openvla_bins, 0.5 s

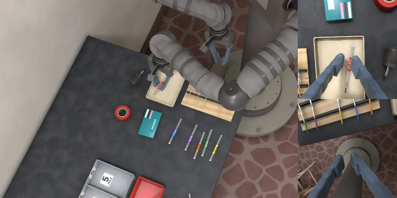R 287 -158 1740, 18 57 80, -84 -33 42, 14. L 44 -57 1745, -2 55 83, -82 -49 31, 14. Camera 2447, -13 -36 -92

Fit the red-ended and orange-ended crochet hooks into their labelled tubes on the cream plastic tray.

128 128 128 128 128 128 29 164 201 88 126 123 113 30
